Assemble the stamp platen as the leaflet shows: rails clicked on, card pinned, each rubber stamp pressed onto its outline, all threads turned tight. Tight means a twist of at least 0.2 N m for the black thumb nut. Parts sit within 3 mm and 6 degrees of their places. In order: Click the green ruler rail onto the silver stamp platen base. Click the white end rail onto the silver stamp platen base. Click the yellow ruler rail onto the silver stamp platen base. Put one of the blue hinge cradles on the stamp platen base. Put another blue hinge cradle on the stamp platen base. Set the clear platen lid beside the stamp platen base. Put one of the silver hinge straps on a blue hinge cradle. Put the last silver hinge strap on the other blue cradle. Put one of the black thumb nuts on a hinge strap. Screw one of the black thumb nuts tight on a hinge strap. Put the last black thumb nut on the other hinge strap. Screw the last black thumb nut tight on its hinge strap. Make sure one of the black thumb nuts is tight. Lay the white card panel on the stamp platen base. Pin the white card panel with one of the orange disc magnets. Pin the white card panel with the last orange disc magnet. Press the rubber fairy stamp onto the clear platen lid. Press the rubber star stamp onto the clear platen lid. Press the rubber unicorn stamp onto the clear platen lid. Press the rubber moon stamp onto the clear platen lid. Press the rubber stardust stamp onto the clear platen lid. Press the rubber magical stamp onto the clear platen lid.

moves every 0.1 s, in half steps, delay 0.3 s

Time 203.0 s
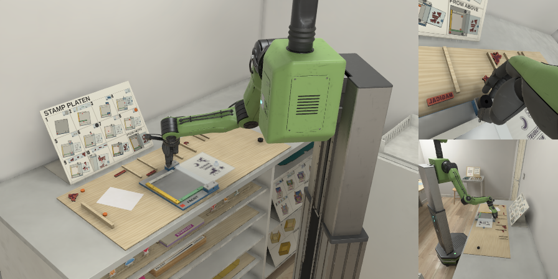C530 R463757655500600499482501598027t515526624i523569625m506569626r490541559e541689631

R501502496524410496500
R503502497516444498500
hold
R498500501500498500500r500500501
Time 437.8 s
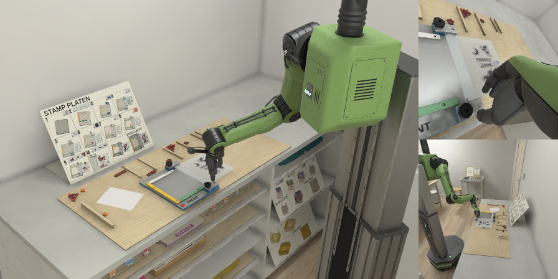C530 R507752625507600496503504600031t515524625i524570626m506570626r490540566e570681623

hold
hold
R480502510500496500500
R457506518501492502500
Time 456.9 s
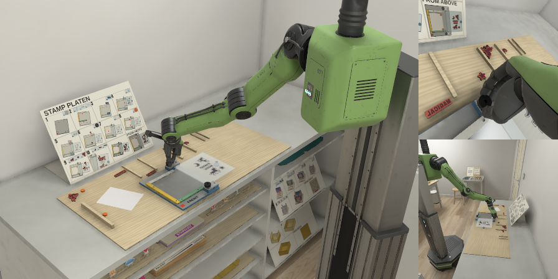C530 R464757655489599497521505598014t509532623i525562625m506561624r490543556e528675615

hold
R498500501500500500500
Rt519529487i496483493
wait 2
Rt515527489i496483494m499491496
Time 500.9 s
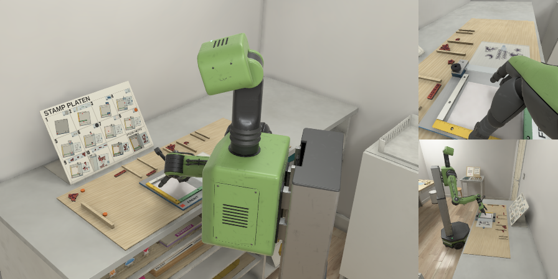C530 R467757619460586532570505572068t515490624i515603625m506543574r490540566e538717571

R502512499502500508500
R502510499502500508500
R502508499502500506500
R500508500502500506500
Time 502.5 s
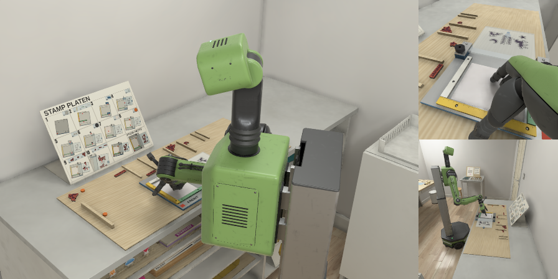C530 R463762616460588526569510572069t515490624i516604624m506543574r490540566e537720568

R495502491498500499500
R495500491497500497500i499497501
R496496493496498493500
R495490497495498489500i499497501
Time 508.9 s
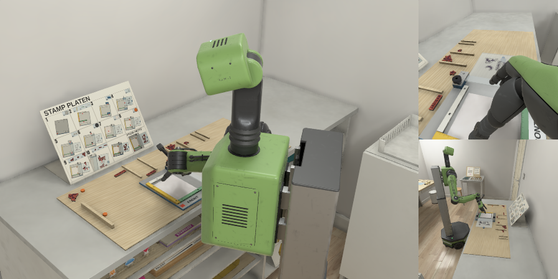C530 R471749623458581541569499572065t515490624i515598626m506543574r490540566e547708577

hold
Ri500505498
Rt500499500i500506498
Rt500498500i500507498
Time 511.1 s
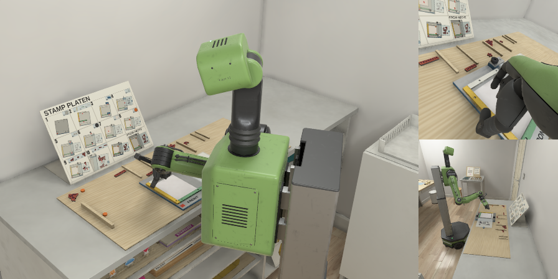C530 R451753611476597510520495598020t517523607i517574608m506543574r490540566e529720569

R437506461498452484500t500504497i502488495m500500498r500500498
R437506461500452485500t500501500i500497500m499500500r500500499
R437508461503450487500t501508497i501492498m500500499r500500499
R437508459503450489500t500499501i499504502m500500501r500500501
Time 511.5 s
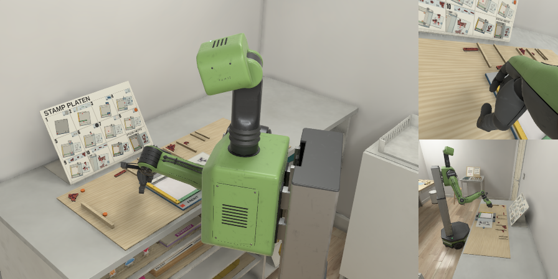C530 R437755602490600500480498598012t517527606i518565606m506543574r490540566e518725562

R437508461506452490500
R442506464506456492500
R452504470507464494500
R464502475505472496500
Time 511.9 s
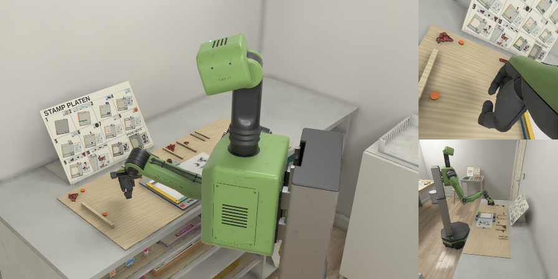C530 R425757595499600500449500586007t517531605i518563606m506543573r490540566e507727555

R479500485
R495500495500496500500
hold
hold
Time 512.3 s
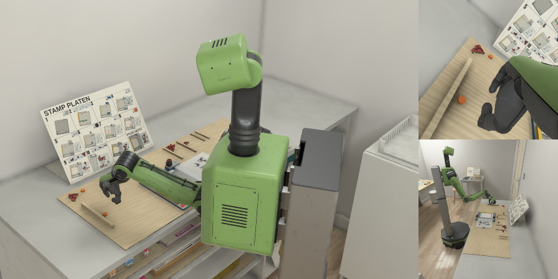C530 R416757589503600504430499571011t517529606i517566607m506543574r490540566e501728551

R495512495498498501500
R491522490
R490526488497496503500
R490526488
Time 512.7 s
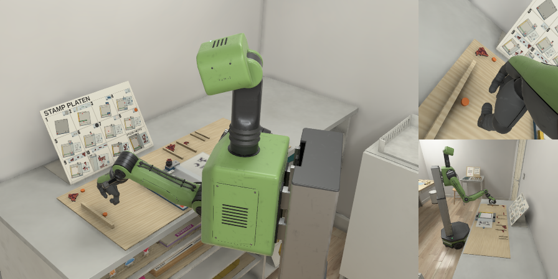C530 R416758589503600504429499570011t517529606i517566607m506543574r490540566e501728551

R490528488496498501500
R489526489496498501500
R492520492
R497516497
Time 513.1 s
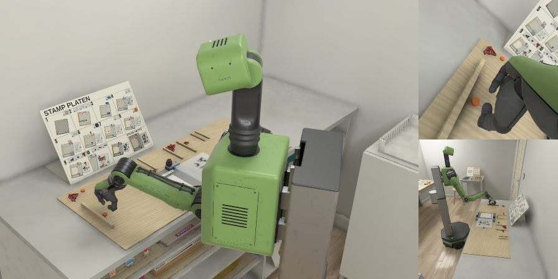C530 R413764586502600502428500569011t517529606i517566607m506543574r490540566e500729548

R500514500
R502512499501500502500
R502512499
R500510500500500500500
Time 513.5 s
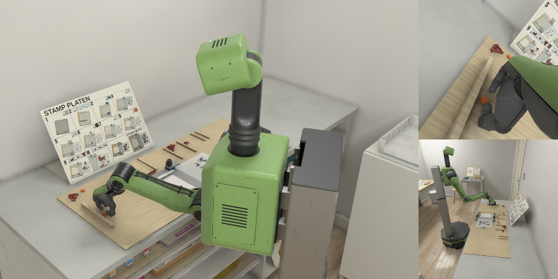C530 R412768585501600501427500568011t517529606i517566607m506543574r490540566e500729547

hold
hold
hold
hold
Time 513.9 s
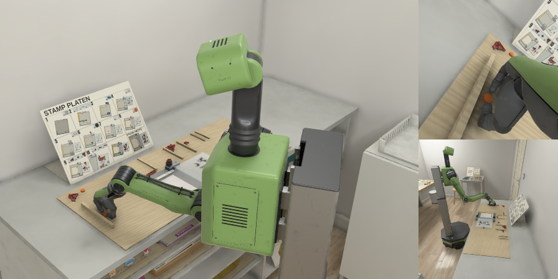C530 R412770585501600501427500568011t517529606i517566607m506543574r490540566e500730547

hold
Rt500505500i500496500
hold
Ri500496500
Ri500495500
hold
Rt500501500i500500501
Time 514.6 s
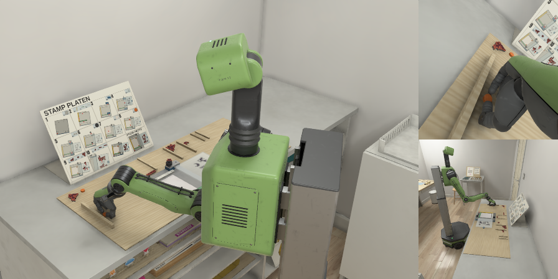C530 R412770585501600501427500568005t517533606i518562607m506543574r490540566e500730547

Rt500499499i500499499
Rt501502498i501497498m500500498r500500498
Rm500500497r500500497
Ri501496499m500500497r500500497
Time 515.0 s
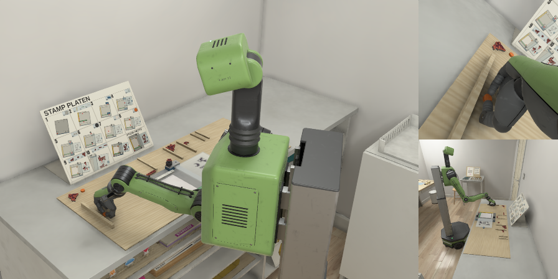C530 R412770585501600501427500568004t517533606i518561608m506543574r490540566e500730547

Rt500503500m500500497r500500497
Rt500503499i500495498m500500497r500500497
Rt500504499m500500497r500500497
R500488500m500500497r500500497
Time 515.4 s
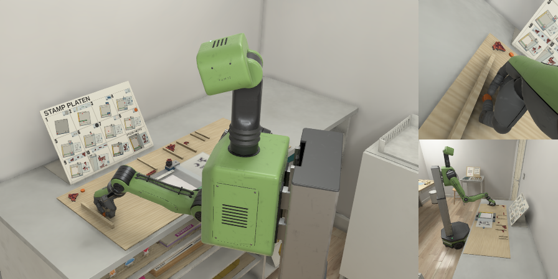C530 R412770585501600501427500568003t518533606i519559608m506543570r490540563e500730547

R500464500502502499500
R515450508499510498500m500500497r500501498
R542456517495524495500
R563468526492538492500
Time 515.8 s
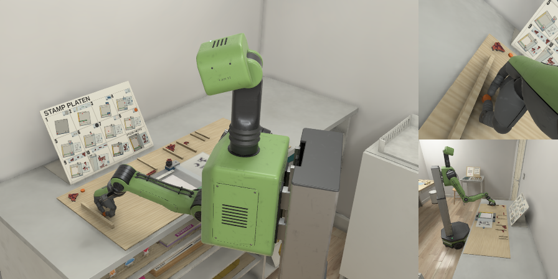C530 R412766585501600501427500569002t518533606i518559607m506543566r490540559e500729547

R578480532491546490500m500501498r500501498
R581486536493550490500
R581488536495552491500
R573488540498552492500i501496498r499501499
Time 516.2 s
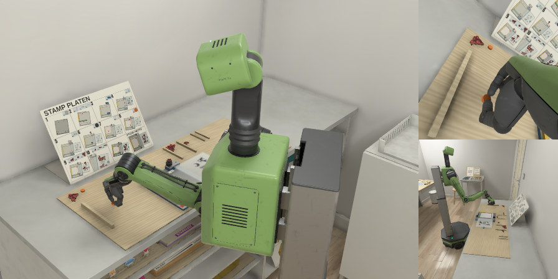C530 R425759590505600495447507585003t518533606i518559607m506544564r490541557e505728553

R567490546500552494500
R559494556502552493500
R554496566505552495500
R548498574507550496500t500505497m500501500
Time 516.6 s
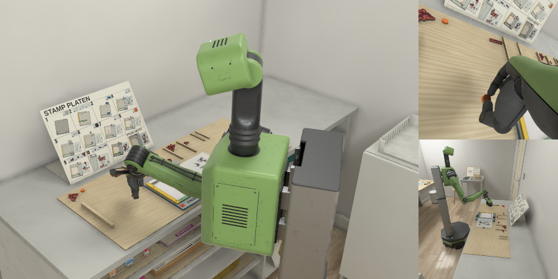C530 R442756600507599491488510599003t518533606i519559608m506544563r489543555e511725561

R546500583508550498500
R545502587508552500500
R546502591510552499500
R550502590511548501500
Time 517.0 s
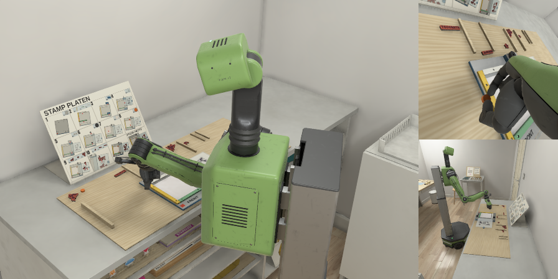C530 R451756614506599492522507597003t517534606i519559608m506545563r489543555e512719568

R555500584511546501500
R552498569511542501500
R544496552508532500500
R529496531506520500500
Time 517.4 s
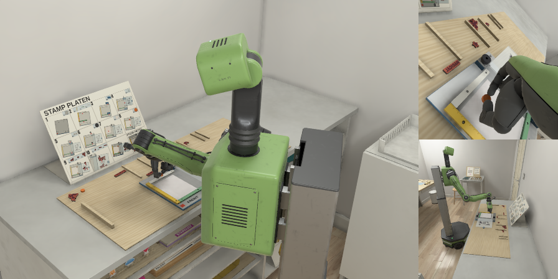C530 R463757635503600498560500580003t517534606i519559608m506545563r489543555e509712575

R514498513
hold
hold
hold
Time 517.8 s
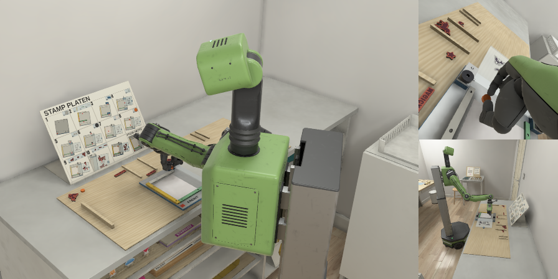C530 R468757641503600501569498572003t517534606i519559608m506545563r489543555e509709578

hold
R499510498
R501520498498500501500
R501526498
R499526498
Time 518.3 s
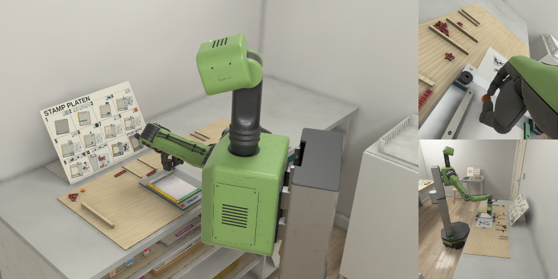C530 R468757641503600501569497572003t517534606i519559608m506545563r489543555e509709578

R499522498
R499514498501498502500
hold
R500500500500500500500
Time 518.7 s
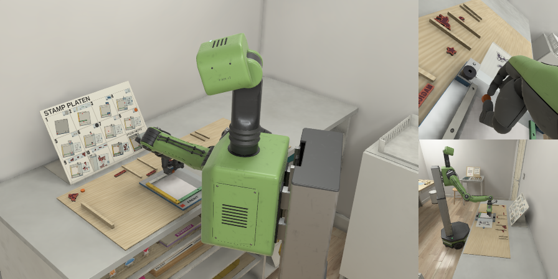C530 R468762641502600500569499572003t517534606i519559608m506545563r489543555e508711577

hold
hold
R500502500
R500504500
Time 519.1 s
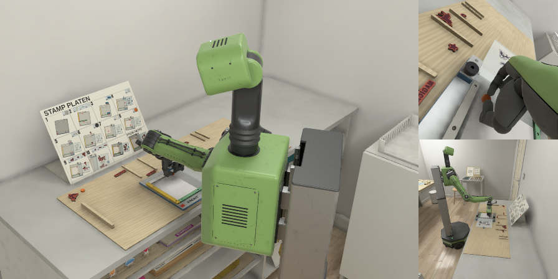C530 R468764641502600500569499573003t517534606i519559608m506545563r489543555e509711576

R498506499
R498506499501500502500
R498504501
R500504500
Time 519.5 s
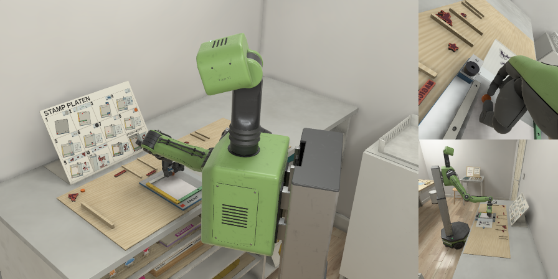C530 R468764641502600499569499573003t517534606i519559608m506545563r489543555e508711576

hold
hold
hold
Rt500503499i500498499
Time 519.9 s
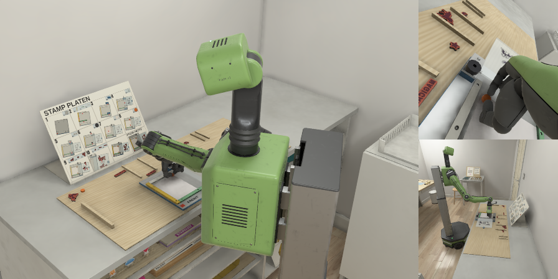C530 R468765641501600500569500573003t517534606i519559608m506545563r489543555e508711576

Rt499500500i500499500
Rt500498500i500502500
Rt500496501i500503500
Rt501497500i500504500m500499502r500499502
Rm500499505r500499505
R500498500m500500506r501498508
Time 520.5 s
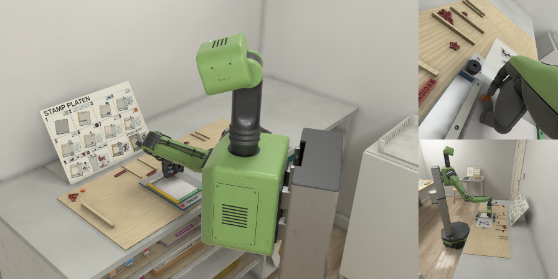C530 R468765641501600500569500573005t517533606i518560608m506545563r489543555e508711576

R500492500499500498500i499501500m500500506
R500484500m500500505r500499505
R500478500499500498500m500499505
R499476498499500496500r500500502
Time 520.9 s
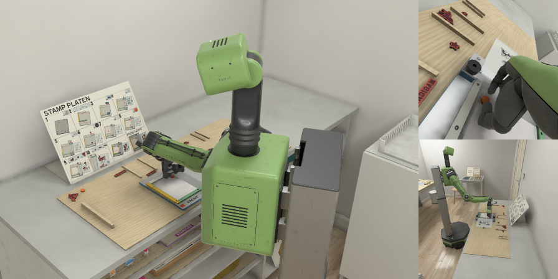C530 R468765641501600500569500573008t518530606i518563608m506545568r490541562e508711576

R499474498
R498480501499500498500
R500490500
hold
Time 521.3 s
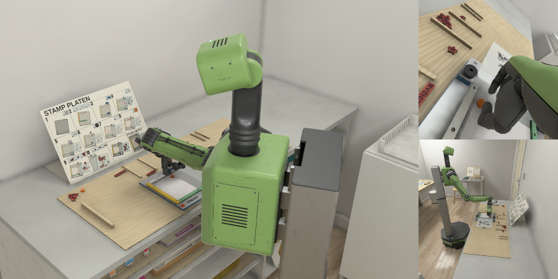C530 R468760641503600499569499573008t518530606i518564608m506543574r490540566e508710577

hold
hold
B500500504
B500500516
B500500534
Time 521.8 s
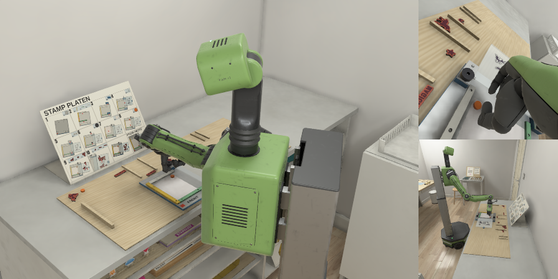C530 R468758641504600499569498573008t518530606i518564608m506543574r490540566e508709578

R495498497 B500500550
B500500560
B500500565
B500500565
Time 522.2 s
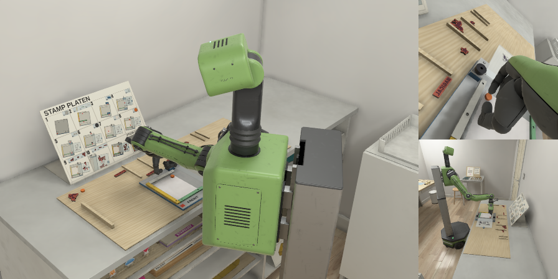C530 R453758635503600499562499578008t518530606i518564608m506543574r490540566e498709575

B500500560
B500500549
B500500535
B501500518
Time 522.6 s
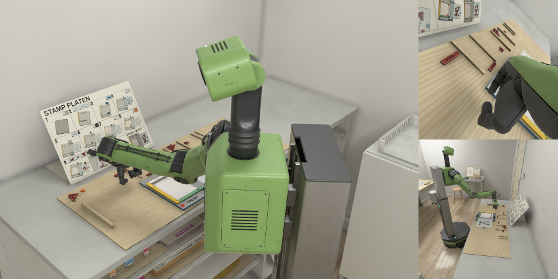C530 R422758616504600500546499589008t518530606i518564608m506543574r490540566e479709567

R501500502
R501500504
R501500502
hold
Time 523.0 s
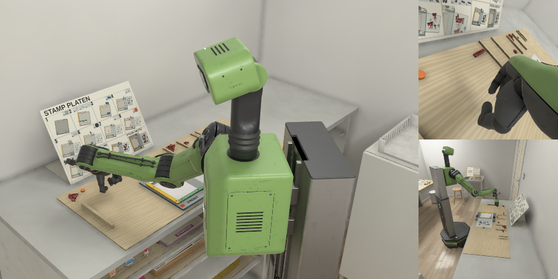C530 R412758609504600500540498592008t518530606i518564608m506543574r490540566e472709564

R499500498
hold
hold
R487494506498490501500t500498500i500502500
R474490511496480499500
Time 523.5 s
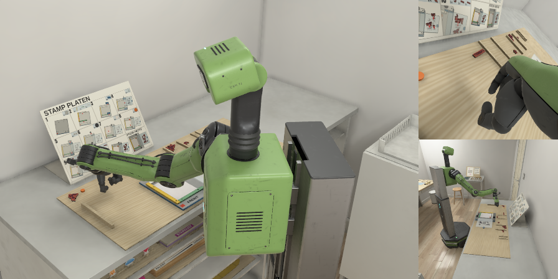C530 R413758609504600500540498592008t518530606i518564608m506543574r490540566e472709564

R462484519496470499500
R453480524496462499500
R447474527498458499500
R445470528500454500500
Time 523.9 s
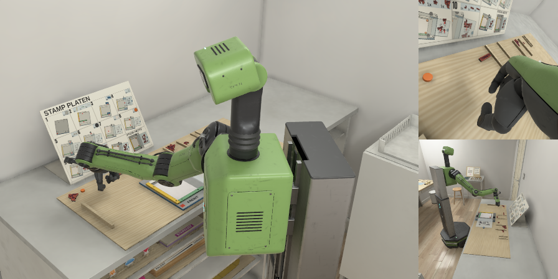C530 R408757612505600498527501596011t518528606i518566608m506544574r490540566e470707564

R447468527504454499500
R453470525504458499500
R460474521504466499500
R471480516504474499500
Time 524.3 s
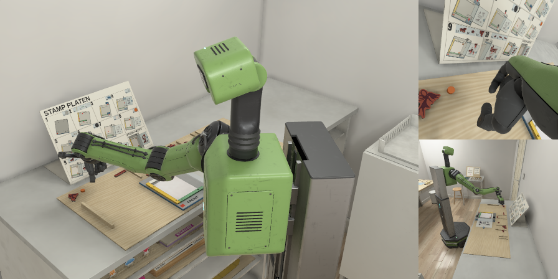C530 R397750618507600499494501600011t518528606i518566608m506544574r490540566e464702564

R486488508
R497496503502496501500
hold
hold
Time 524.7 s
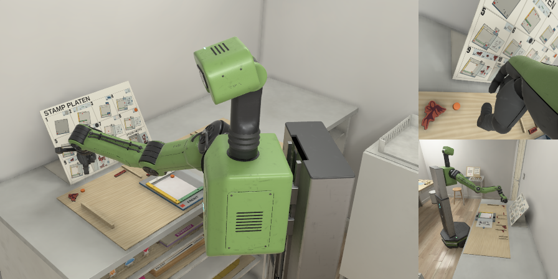C530 R390746622508600503475499597011t518528606i518566608m506544574r490540566e461698565

hold
R500510500e500510500
R500526500e498526501
R500542500e499538498
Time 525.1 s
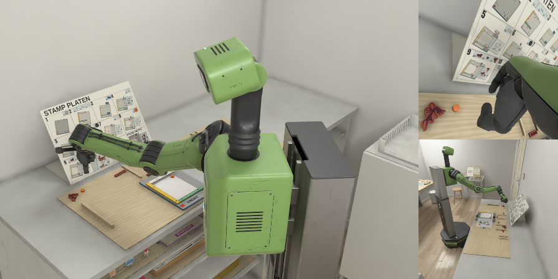C530 R390746622507600504475498597011t518528606i518566608m506544574r490540566e461699565

R499544498e499542498
R499540498e500540500
R500526500e498532501
R500510500
